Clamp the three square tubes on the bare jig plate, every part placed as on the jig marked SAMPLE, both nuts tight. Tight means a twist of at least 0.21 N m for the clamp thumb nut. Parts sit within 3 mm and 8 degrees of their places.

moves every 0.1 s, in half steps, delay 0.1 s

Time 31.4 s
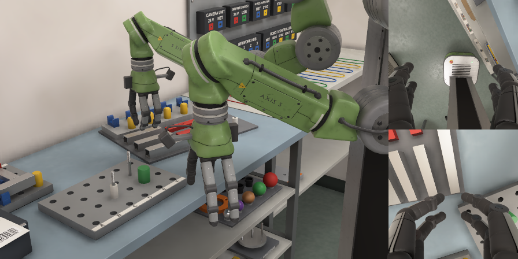C522 R466623578499600499540500408027t518478647i518521647m482521647r482479647e536584553 L505613452500600500473500596126t518574647i518426647m482426647r482574647e577576450

R573500594502550499500
R578500589502548499500
R583500583501546498500
R588500580501546498500
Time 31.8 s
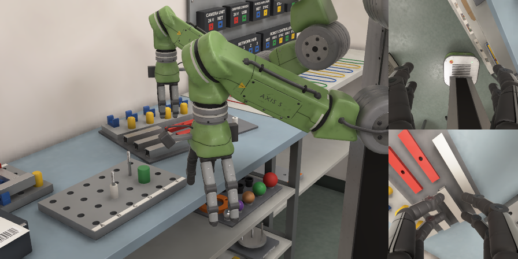C522 R482623598499600499505499400027t518478647i518521647m482521647r482479647e542585556 L505613452500600500473500596126t518574647i518426647m482426647r482574647e577576450

R593502576501546498500
R597506573502546499500
R597510569500544500500
R596514563499544498500
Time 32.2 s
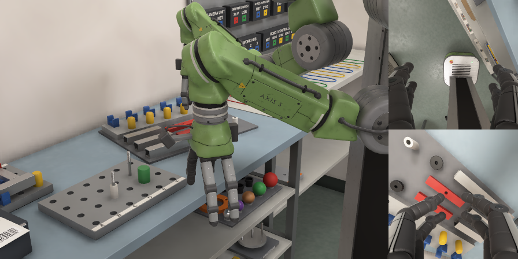C522 R501624614499600499471499404027t518478647i518521647m482521647r482479647e547586557 L505613452500600500473500596126t518574647i518426647m482426647r482574647e577576450

R595520559501542498500
R584530552501536498500
R569538541501528498500
R547542529501520498500
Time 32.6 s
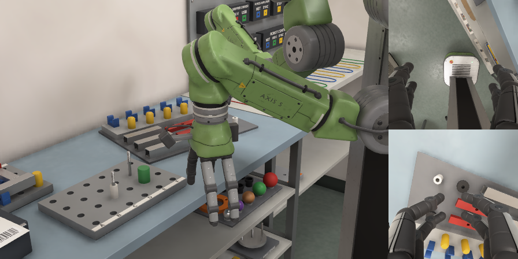C522 R520629626499600499446499416027t518478647i518521647m482521647r482479647e550590559 L505613452500600500473500596126t518574647i518426647m482426647r482574647e577576450

R525542516502512499500
R512532505
hold
hold
